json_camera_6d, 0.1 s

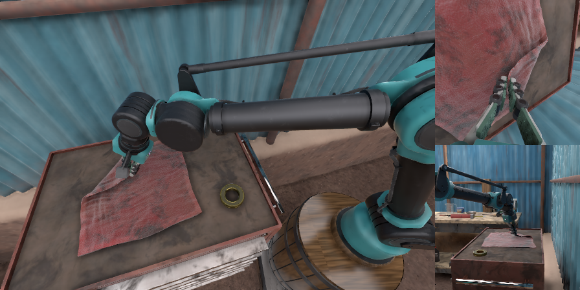R -268 76 568, -41 53 74, -88 -45 -16, 5. Camera 537, 0 -63 -78
{"arm": {"position": [-0.268, 0.076, 0.568], "rotation": [-0.246, 0.717, -0.652, -0.879, -0.449, -0.162], "gripper": 0.005}}

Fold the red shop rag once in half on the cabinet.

{"arm": {"position": [-0.252, 0.077, 0.568], "rotation": [-0.181, 0.729, -0.660, -0.840, -0.463, -0.282], "gripper": 0.007}}
